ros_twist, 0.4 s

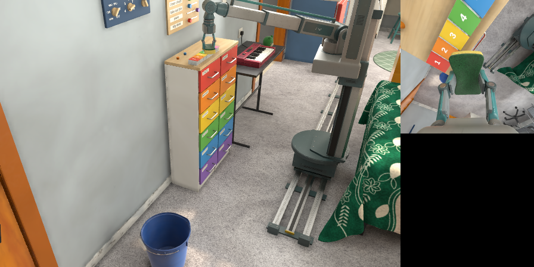R 730 556 1095, 0 0 -100, -83 -56 0, 45. Base. Camera -18 2403 1740, 34 -77 -53, -92 -40 0

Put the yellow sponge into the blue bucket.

twist: {linear: {x: 0.000, y: 0.000, z: 0.000}, angular: {x: 0.00, y: 0.00, z: 0.00}}
gripper: {position: 0.043}
cmd_vel: {linear: {x: 0.023, y: 0.322}, angular: {z: 0.068}}
